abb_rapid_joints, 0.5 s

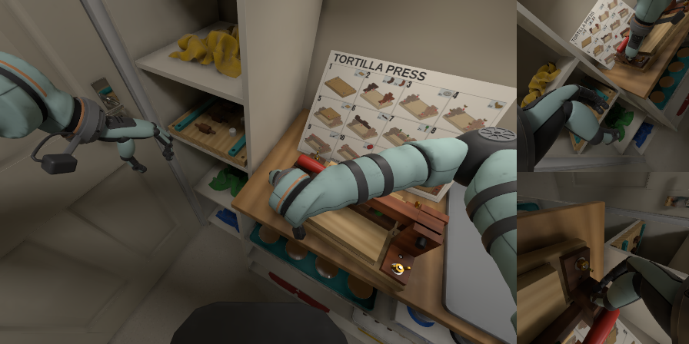R joints 82 41 -83 129 68 -120 69, 446 -84 84, 52 -60 -61, 58 77 -26, 4, tips 13 28 104, 13 50 105, 6 37 53. L joints 60 91 -37 133 112 -69 37, 403 208 203, 0 0 -100, -70 71 0, 38, tips 13 -14 104, 20 -64 105, 5 -65 105. Torso joints 239. Base. Camera 142 2 507, 61 1 -79, 1 -100 0
T_ROB_R: MoveAbsJ [81.6,41.1,-82.8,128.7,68.3,-120.2,69.1], vmax, fine, tool0;
T_ROB_R: g_MoveTo 3.7;
T_ROB_R: Set_thumb [13.4,27.5,104.2];
T_ROB_R: Set_index [13.1,50.4,105.0];
T_ROB_R: Set_middle [5.8,37.3,53.0];
T_ROB_L: MoveAbsJ [60.3,90.5,-37.0,133.5,111.8,-69.3,36.6], vmax, fine, tool0;
T_ROB_L: g_MoveTo 38.1;
T_ROB_L: Set_thumb [12.6,-13.6,104.3];
T_ROB_L: Set_index [20.0,-63.9,105.5];
T_ROB_L: Set_middle [5.2,-64.5,105.4];
Set_torso [238.7];
Set_base [0.0,0.0,0.0];

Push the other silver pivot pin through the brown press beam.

T_ROB_R: MoveAbsJ [81.7,41.0,-82.9,128.7,68.3,-120.3,69.1], vmax, fine, tool0;
T_ROB_R: g_MoveTo 6.4;
T_ROB_R: Set_thumb [13.4,26.5,104.2];
T_ROB_R: Set_index [13.0,53.2,105.3];
T_ROB_R: Set_middle [5.8,36.9,53.2];
T_ROB_L: g_MoveTo 38.4;
T_ROB_L: Set_thumb [12.8,-13.0,104.4];
T_ROB_L: Set_middle [4.9,-64.8,105.4];
Set_base [-0.1,0.1,0.0];
